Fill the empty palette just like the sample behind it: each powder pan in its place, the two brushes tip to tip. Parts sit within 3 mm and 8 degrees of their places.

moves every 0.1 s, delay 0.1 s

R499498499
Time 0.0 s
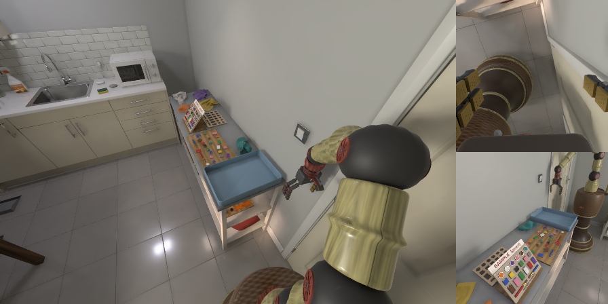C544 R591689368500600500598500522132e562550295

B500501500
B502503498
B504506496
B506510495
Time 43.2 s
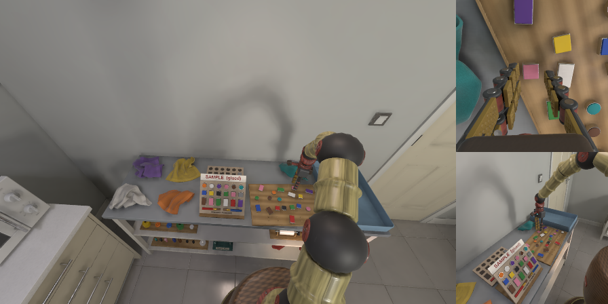C544 R607721405500600500468500405034e577582331

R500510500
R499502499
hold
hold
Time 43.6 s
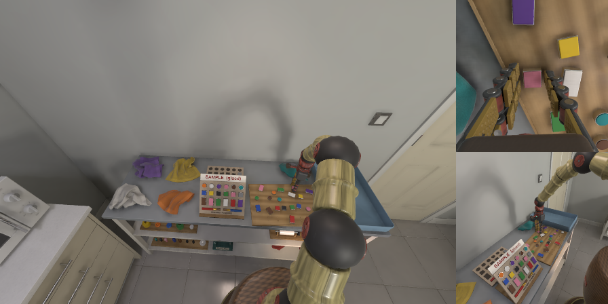C544 R607728404500600500467500406034e578586333

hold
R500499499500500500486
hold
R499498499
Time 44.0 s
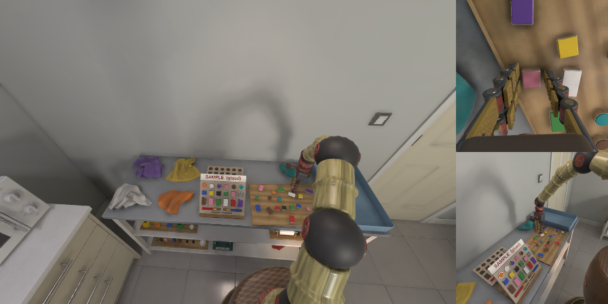C544 R607728404500600500467500406034e578586333

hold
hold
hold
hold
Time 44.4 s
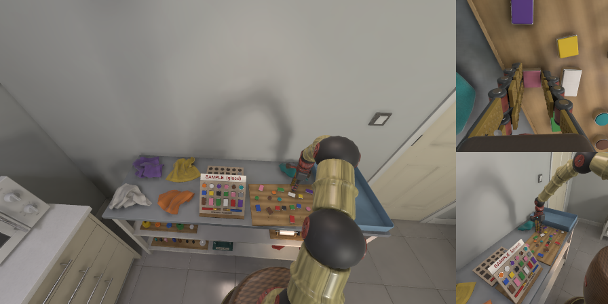C544 R607728404500600500467500406025e578586333

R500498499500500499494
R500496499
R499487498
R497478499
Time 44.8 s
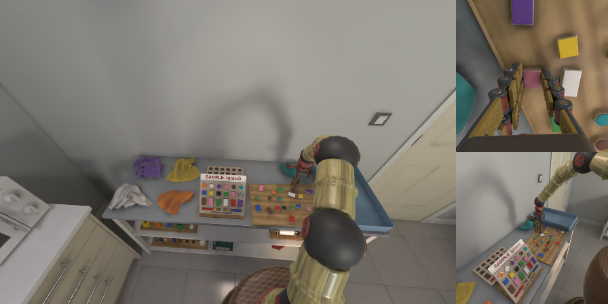C544 R607726404501600500467500406025e577585332

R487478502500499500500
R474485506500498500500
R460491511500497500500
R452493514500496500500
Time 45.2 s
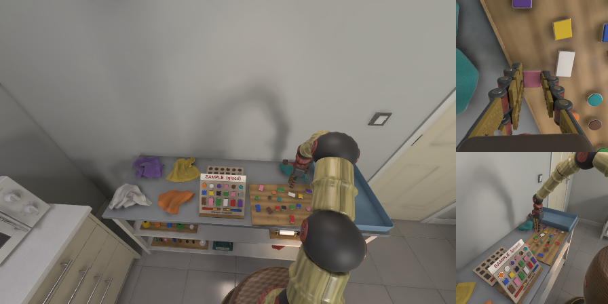C544 R599720407501600500469501405025e574581332

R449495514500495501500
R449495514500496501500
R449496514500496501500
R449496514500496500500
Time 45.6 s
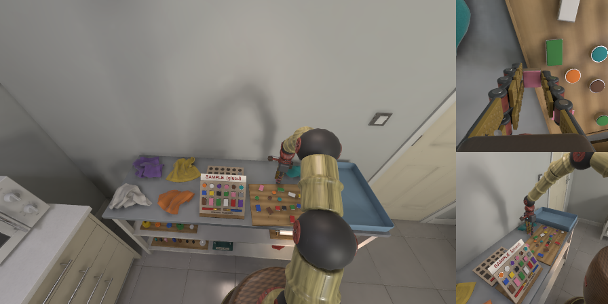C544 R576718414501600500476500403025e561581335

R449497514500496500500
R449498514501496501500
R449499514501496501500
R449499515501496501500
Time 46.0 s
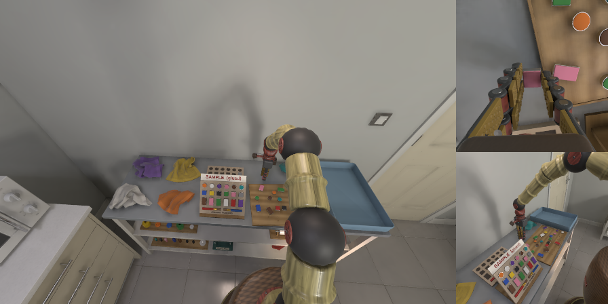C544 R555718420501600500481500402025e550583338

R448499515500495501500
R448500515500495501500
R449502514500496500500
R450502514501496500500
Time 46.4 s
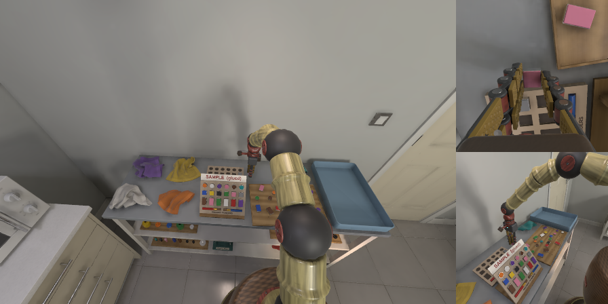C544 R534719427501600499488500401025e539587342

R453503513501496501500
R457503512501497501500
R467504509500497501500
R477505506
